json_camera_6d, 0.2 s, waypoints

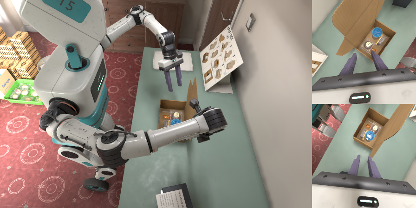R 137 137 791, -14 34 93, 95 -21 21, 30. L 104 -95 1013, 20 83 52, -77 47 -44, 58. Base. Camera 927, 5 -62 -78
{"right": {"position": [0.137, 0.137, 0.791], "rotation": [-0.266, -0.917, 0.297, 0.954, -0.208, 0.215], "gripper": 0.030}, "left": {"position": [0.104, -0.095, 1.013], "rotation": [0.608, 0.313, -0.729, -0.768, 0.466, -0.440], "gripper": 0.058}, "base": [0.000, 0.000, 0.000]}

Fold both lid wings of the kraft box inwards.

{"right": {"position": [0.162, 0.141, 0.793], "rotation": [0.012, -0.964, 0.265, 0.998, 0.030, 0.063], "gripper": 0.030}, "left": {"position": [0.116, -0.144, 1.027], "rotation": [0.426, 0.411, -0.806, -0.899, 0.296, -0.324], "gripper": 0.055}, "base": [0.000, 0.000, 0.000]}
